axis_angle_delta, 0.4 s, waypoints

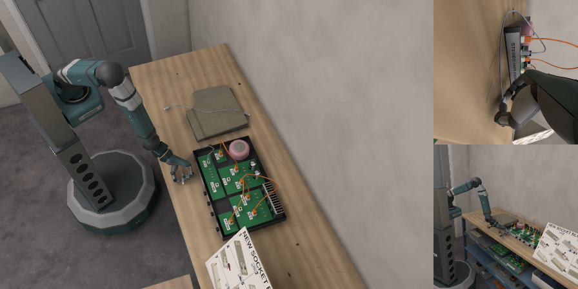R 195 -575 8, -37 -60 -71, 85 -53 0, 5, tips 17 28 106, 19 52 107, 7 43 73. Base. Camera -188 -1208 1410, 37 41 -83, 74 -67 0

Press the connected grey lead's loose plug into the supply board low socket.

position: 0.0 0.0 3.5; rotation: -0.91 0.42 -0.05 0.1; gripper: 0.0; thumb: 0.0 0.9 -0.3; index: 0.2 -0.7 -0.4; middle: 0.0 0.0 -0.4
